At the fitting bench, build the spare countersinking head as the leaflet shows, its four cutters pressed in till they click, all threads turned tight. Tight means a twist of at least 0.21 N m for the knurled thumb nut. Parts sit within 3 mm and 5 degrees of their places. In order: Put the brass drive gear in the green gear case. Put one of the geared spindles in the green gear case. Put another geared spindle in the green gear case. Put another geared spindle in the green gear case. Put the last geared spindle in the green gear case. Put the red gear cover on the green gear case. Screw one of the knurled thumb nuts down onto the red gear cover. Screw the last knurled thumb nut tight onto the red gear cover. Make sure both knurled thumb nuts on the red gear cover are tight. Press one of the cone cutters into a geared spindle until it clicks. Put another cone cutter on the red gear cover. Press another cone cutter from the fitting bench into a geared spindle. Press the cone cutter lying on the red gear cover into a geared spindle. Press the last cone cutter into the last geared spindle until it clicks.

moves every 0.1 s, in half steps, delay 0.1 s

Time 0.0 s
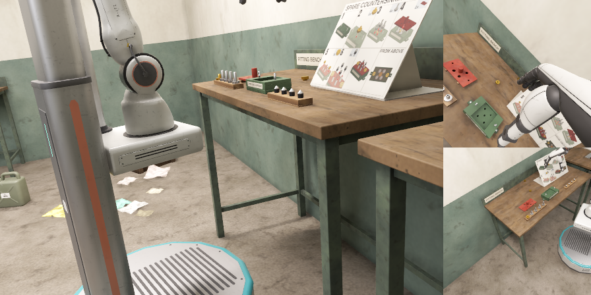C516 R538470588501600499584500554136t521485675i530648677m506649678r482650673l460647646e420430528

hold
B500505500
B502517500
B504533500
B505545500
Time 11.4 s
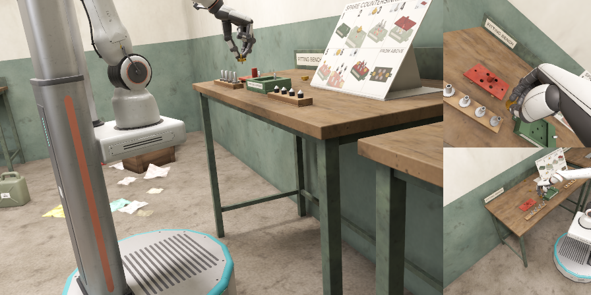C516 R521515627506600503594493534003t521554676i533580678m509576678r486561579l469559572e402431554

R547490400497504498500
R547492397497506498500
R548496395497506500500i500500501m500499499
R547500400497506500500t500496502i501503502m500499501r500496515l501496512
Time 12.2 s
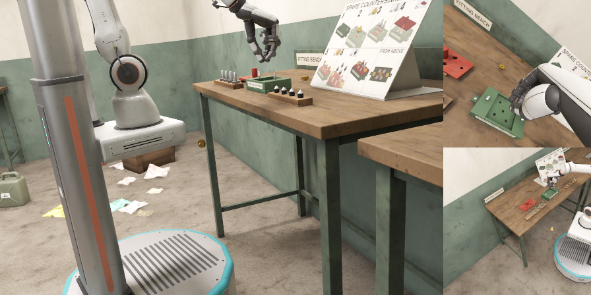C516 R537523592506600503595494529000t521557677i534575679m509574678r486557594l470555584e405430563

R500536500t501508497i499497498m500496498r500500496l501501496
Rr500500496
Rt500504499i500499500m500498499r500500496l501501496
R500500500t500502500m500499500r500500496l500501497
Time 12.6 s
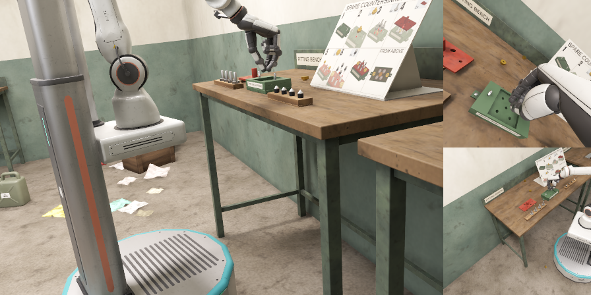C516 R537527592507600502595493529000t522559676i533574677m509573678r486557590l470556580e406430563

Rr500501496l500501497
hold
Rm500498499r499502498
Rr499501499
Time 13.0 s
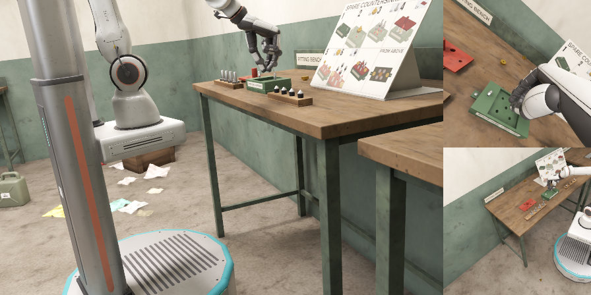C516 R537528592507600502595493529000t522559676i533575678m509573678r486558586l470557577e407430563

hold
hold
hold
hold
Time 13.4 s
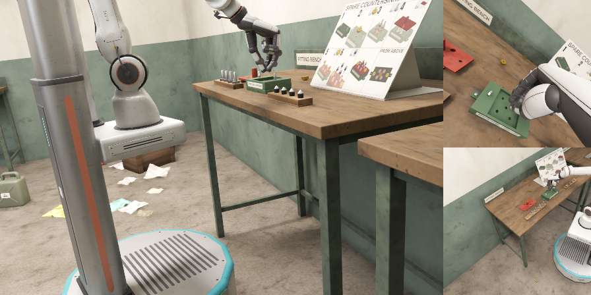C516 R537528592507600502595493529000t522559676i533575678m509573678r486558585l470557577e407430563

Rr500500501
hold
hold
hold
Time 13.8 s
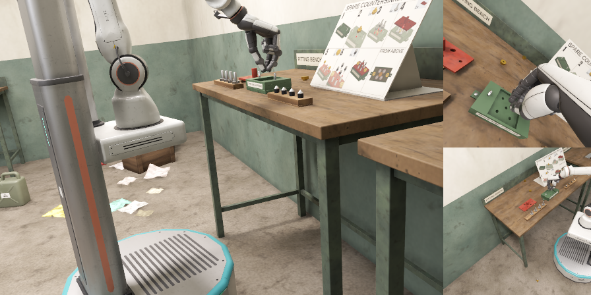C516 R537528592507600502595493529000t522559676i533575678m509573678r486558586l470557577e407430563

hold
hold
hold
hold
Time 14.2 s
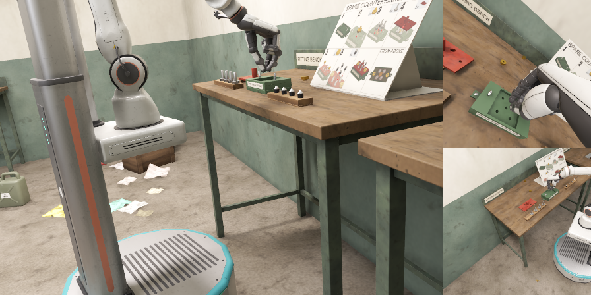C516 R537528592507600502595493529000t522559676i533575678m509573678r486558586l470557577e407430563

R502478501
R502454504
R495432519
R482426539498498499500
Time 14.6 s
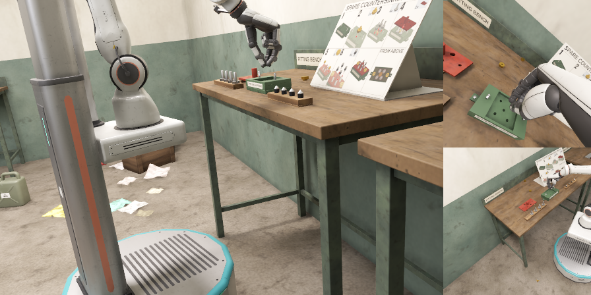C516 R537519594507600502595493529000t522559676i533575678m509573678r486558586l470557577e404430563

R459444562496496499500
R438474576494496498500
R428494583494496498500
R427500585496496499500
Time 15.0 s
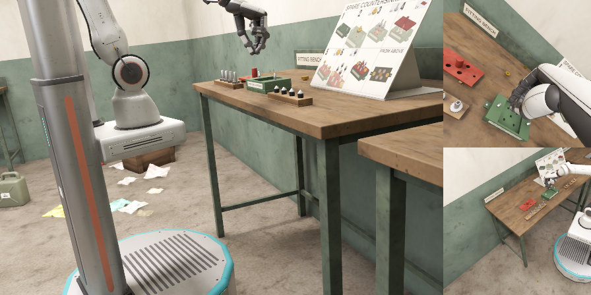C516 R525511609509600498595492532000t522559676i533575678m509573678r486558586l470557577e396433555

R428502586496494499500
R430504585496494499500
R426504587496494499500
R427504585497494500500
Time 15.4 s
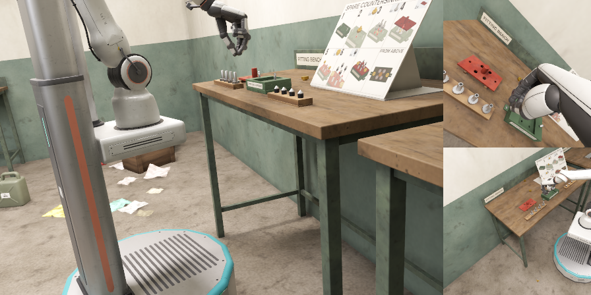C516 R510512627512599494593491535000t522559676i533575678m509573678r486558586l470557577e399434545

R428504586497494500500
R430504585497496500500
R428504586494496501500
R427504585494494501500
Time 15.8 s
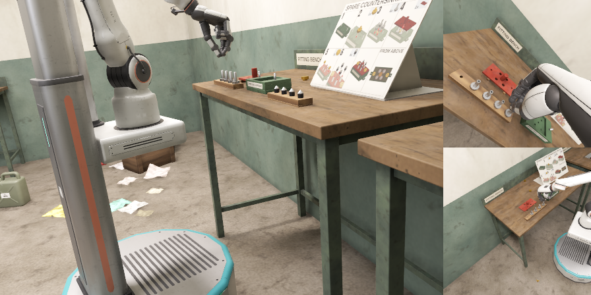C516 R494512646515599491592490538000t522559676i533575678m509573678r486558586l470557577e410432544

R428504586494494501500
R427504585496494502500
R427508585494494501500
R428512581494494501500
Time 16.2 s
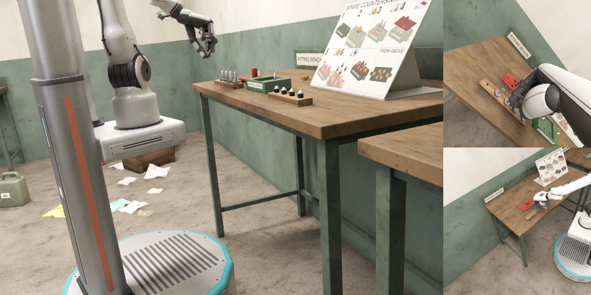C516 R478512665517598488590490542000t522559676i533575678m509573678r486558586l470557577e418429555

R424520578494494501500
R424528573496494499500
R422538568496494499500
R422546561494494501500
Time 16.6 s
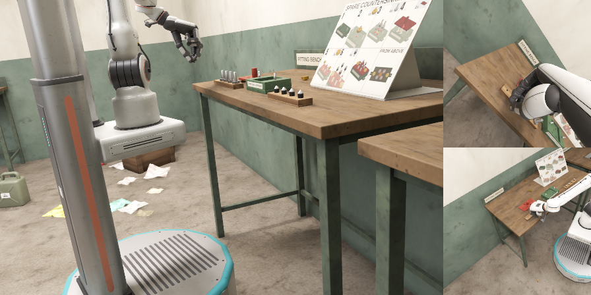C516 R462518681520597484588489546000t522559676i533575678m509573678r486558586l470557577e421429572

R421556553493494499500
R423564547494494498500
R425572538496494499500
R427576532494494501500
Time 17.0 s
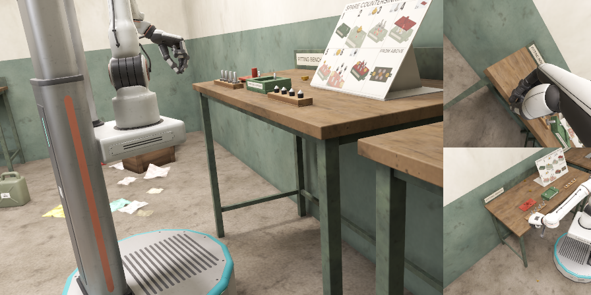C516 R444532692523595480586490550000t522559676i533575678m509573678r486558586l470557577e417432589

R430578529493494499500
R430580529494494498500
R428582528496494499500
R431578527496496499500
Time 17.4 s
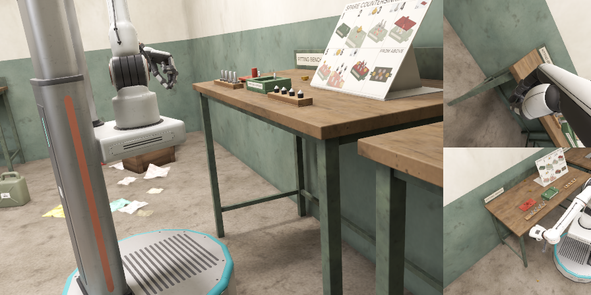C516 R429549698526594477583490554000t522559676i533575678m509573678r486558586l470557577e410438604

R432574526496496499500
R436572524496494499500
R454554517497496500500
R470536512499498502500
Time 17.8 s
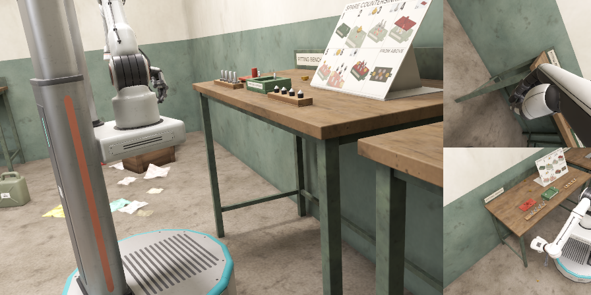C516 R415564703529592474582490557000t522559676i533575678m509573678r486558586l470557577e402447616

R486516505
hold
R501498498
hold
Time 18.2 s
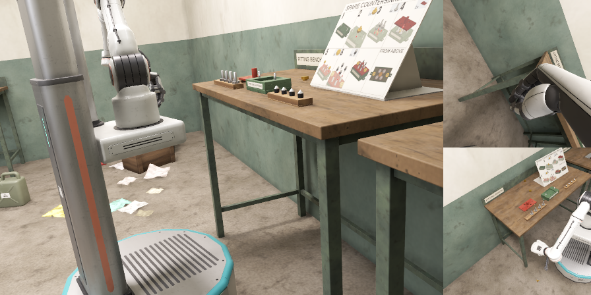C516 R413566704529592474581491557000t522559676i533575678m509573678r486558586l470557577e401449618

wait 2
Rt500501500i500503501m500498498
Rt499485503i501518504m498491490l501500501
Rt499463505i498544505m497481466r500500502l501499502
Rt496443501i494558500m499485444r500500503l501499503
